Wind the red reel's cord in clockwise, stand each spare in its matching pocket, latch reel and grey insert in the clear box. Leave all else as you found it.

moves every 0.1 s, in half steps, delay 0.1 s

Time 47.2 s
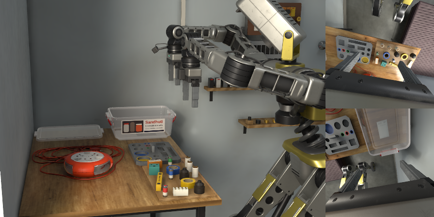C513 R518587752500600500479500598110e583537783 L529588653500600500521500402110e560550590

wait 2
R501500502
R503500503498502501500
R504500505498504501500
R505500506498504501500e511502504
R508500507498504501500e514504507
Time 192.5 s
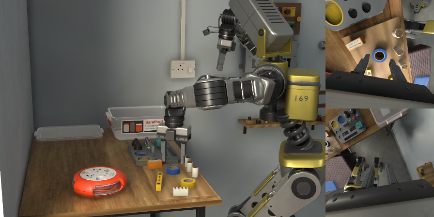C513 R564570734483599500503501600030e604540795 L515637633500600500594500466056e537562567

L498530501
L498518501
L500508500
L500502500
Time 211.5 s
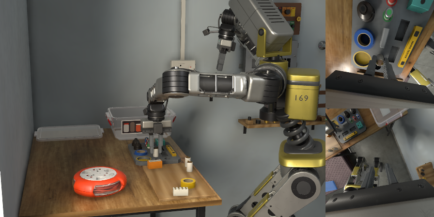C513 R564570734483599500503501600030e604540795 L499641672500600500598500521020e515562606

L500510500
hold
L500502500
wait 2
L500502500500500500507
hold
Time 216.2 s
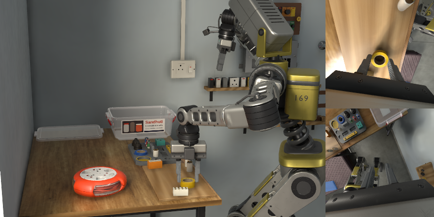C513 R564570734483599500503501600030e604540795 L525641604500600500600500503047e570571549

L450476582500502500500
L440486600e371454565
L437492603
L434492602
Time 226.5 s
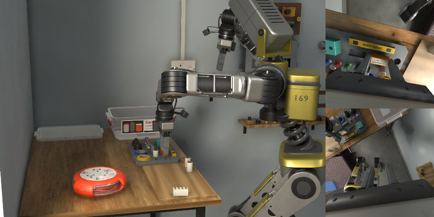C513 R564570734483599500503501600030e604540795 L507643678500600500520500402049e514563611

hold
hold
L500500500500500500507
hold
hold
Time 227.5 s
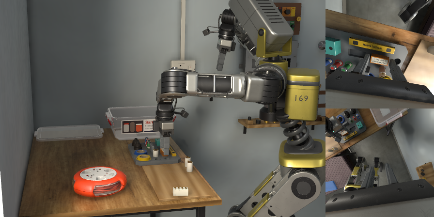C513 R564570734483599500503501600030e604540795 L507641678500600500520500402056e514562611

L548456427500464500490
L563476407500454500500e531478409
L568492403499450498492e538486406
L561502413499456498500
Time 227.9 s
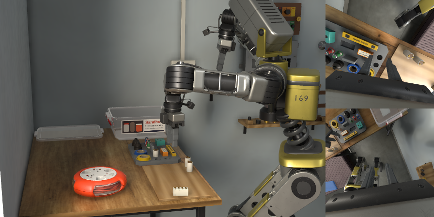C513 R564570734483599500503501600030e604540795 L516631665499600500542501409038e519557596

L551508428499464498500
L536516449499474498500
L523520468500482500500
L510514484
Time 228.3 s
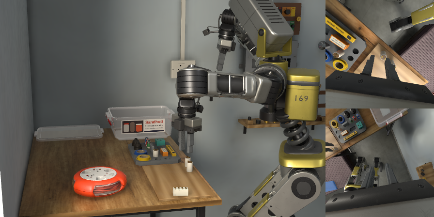C513 R564570734483599500503501600030e604540795 L527633650500600500565500424030e526558581

hold
hold
hold
hold
L500516500499500498500
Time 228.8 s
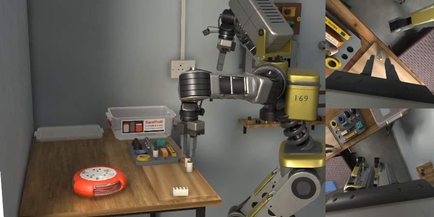C513 R564570734483599500503501600030e604540795 L528635648500600500568501426030e527559579

L499530503
L499534503
L501526502498500501500
L500516500
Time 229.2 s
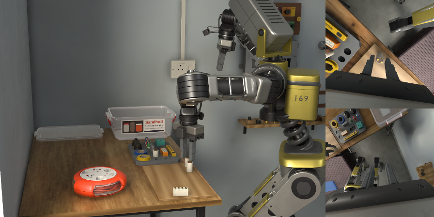C513 R564570734483599500503501600030e604540795 L528639648501600500568500426030e526561580

L500508500
hold
hold
L500500500500500500488
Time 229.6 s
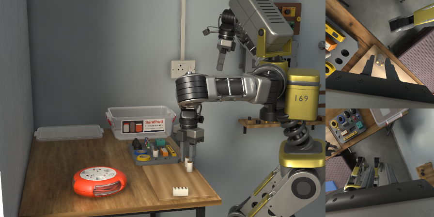C513 R564570734483599500503501600030e604540795 L528642648500600499568499426030e525562581

hold
hold
hold
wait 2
L494478507500494500500
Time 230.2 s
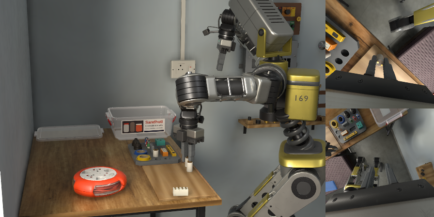C513 R564570734483599500503501600030e604540795 L528642648500600499568499426020e525562581

L483460516500486500500
L460466538500468500500e483478534
L442486555500452500500e471486553
L434498563500448500500e469496558
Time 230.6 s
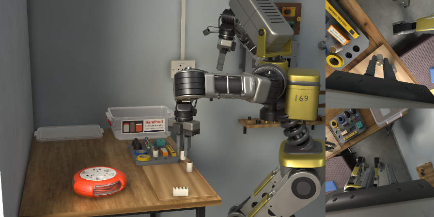C513 R564570734483599500503500600030e604540795 L522636654500600499579499439020e524559584

L440504556500450500500e474504554
L455512542501462502500e481506541
L472520526501476502500e488510527
L486516513500490500500e494508511
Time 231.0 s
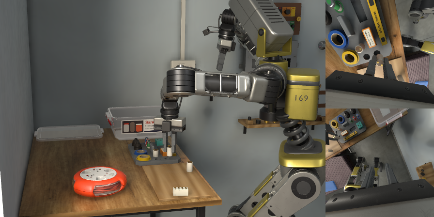C513 R564570734483599500503500600030e604540795 L511637664501600499594499467020e518559596

L495506504e498500505
hold
L500500500501500502500
hold
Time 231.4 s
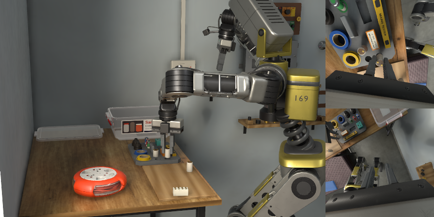C513 R564570734483599500503501600030e604540795 L510639665501600499595499469020e517560598

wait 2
L500502500
L498504501
L498506501
L500506500
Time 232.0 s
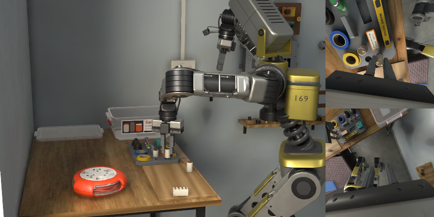C513 R564570734483599500503501600030e604540795 L510639666500600500595500470020e517560598

L500506500
L500508500
L500512500
L500512500
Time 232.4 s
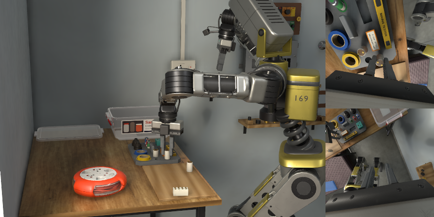C513 R564570734483599500503501600030e604540795 L510641666500600500595500470020e517561598

L500510500
L500506500
hold
hold
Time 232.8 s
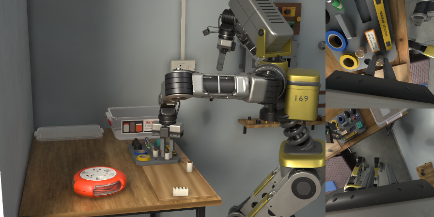C513 R564570734483599500503501600030e604540795 L510643665500600500595500470020e517562599

L500502500500500500507
hold
L500500500
hold
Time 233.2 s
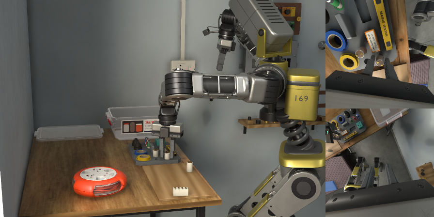C513 R564570734483599500503501600030e604540795 L510643665500600500595500470027e517562599

L500492500
L500470500
L505450491500496500500
L526446460500480500500
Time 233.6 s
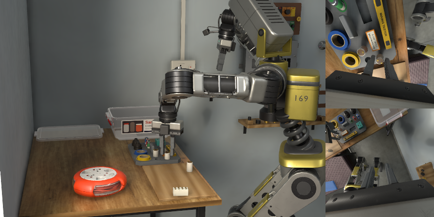C513 R564570734483599500503501600030e604540795 L510639665500600500595500470027e517561598

L546458428500462500503
L560476409502452499500
L562494404499450498500
L555504413499456498500
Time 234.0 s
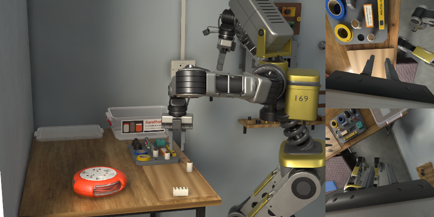C513 R564570734483599500503501600030e604540795 L520631650500600501600500497030e525558583

L546508431500464500500e556512435
L532514450500474500500
L521518469499484498500
L509514485499492498500
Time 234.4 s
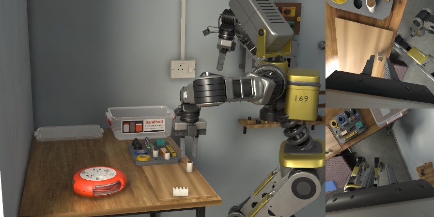C513 R564570734483599500503501600030e604540795 L528633638500600501598500519030e537560568

L503506497
hold
L500500500
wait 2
L498514501498500501500
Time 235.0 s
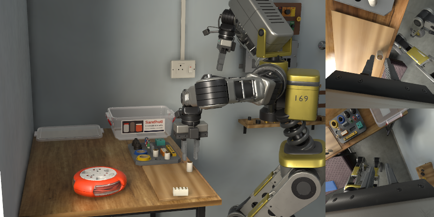C513 R564570734483599500503501600030e604540795 L529635636501600501597499523030e538562566

L499528503
L501532502498500501500
L500528500
L500518500
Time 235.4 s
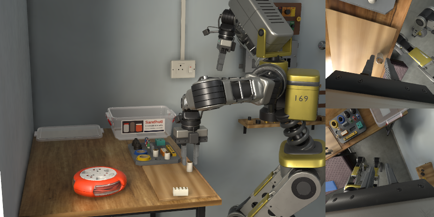C513 R564570734483599500503501600030e604540795 L529640636500600499597500523030e536563568

hold
hold
L500500500500500500488
hold
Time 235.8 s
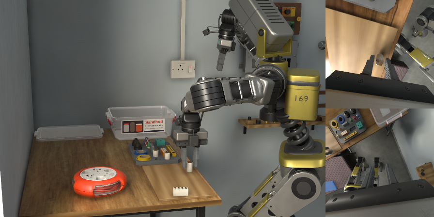C513 R564570734483599500503501600030e604540795 L529642636500600499597500523030e536564568

hold
hold
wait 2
L494480505500496500500
L485460516500488500500
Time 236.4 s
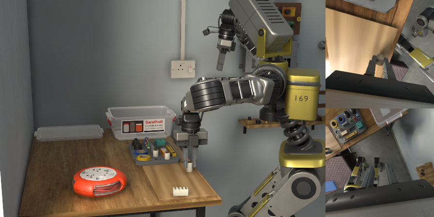C513 R564570734483599500503501600030e604540795 L529641636500600499597500523020e536564568

L462460537500470500500
L441472558500454500500e452472559
L430482569500446500500
L429488570500444500500
